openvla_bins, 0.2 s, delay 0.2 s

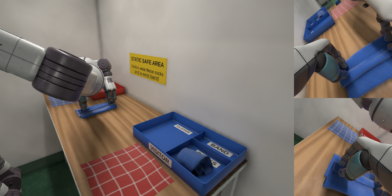R -404 56 1019, -8 89 44, -58 -40 71, 8, tips 21 43 153, 30 72 155, 6 71 155. L -261 19 1118, -7 90 43, -58 -39 72, 6, tips 22 -44 153, 30 -70 155, 6 -71 155. Base. Camera 477, 1 -93 -36

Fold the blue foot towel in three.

132 131 122 128 128 128 0 129 134 126 128 124 127 128 126 127 131 131 123 127 129 126 0 128 121 125 128 133 126 128 130 126 128 128 128
